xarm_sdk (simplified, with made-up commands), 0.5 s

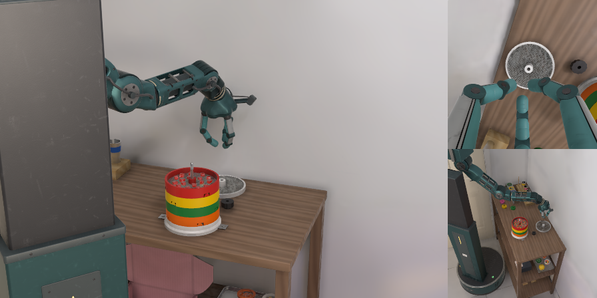R 266 -587 147, 9 -14 -99, -53 83 -17, 20, tips 0 -19 152, 16 9 152, -16 9 152. Base. Camera -1288 316 830, 80 -47 -37, -50 -86 0
arm.set_servo_cartesian([265.6, -587.5, 147.0, -170.1, 0.1, -147.4])
arm.set_gripper_position(114)
arm.move_thumb(0.0, -18.7, 152.3)
arm.move_index(15.6, 9.0, 152.4)
arm.move_middle(-15.6, 9.0, 152.5)
base.move(0.0, 0.0, 0.0)

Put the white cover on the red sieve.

arm.set_servo_cartesian([265.4, -587.3, 90.9, -170.2, 0.1, -147.4])
arm.move_thumb(0.0, -18.8, 152.4)
arm.move_index(15.8, 8.8, 152.3)
arm.move_middle(-15.8, 8.7, 152.0)
base.move(-0.4, 0.0, 0.0)
